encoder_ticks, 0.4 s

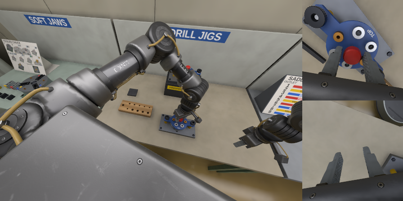R joints 98 45 -116 119 -70 -5 115, 441 -310 170, 0 0 -100, -73 68 -1, 40. L joints 98 -8 -128 95 -50 5 -119, 456 1 116, 0 0 -100, -76 65 0, 40. Torso joints 829. Base. Head 28 54. Camera 115 34 715, 52 28 -81, 47 -88 0
3159,2564,733,3403,1252,1990,3355,40,3164,1962,588,3124,1476,2107,691,40,829,0,0,2048,2366,2662

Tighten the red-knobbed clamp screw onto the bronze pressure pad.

3159,2564,733,3403,1252,1990,3355,40,3187,1972,601,3148,1473,2111,694,40,829,0,0,2048,2366,2662
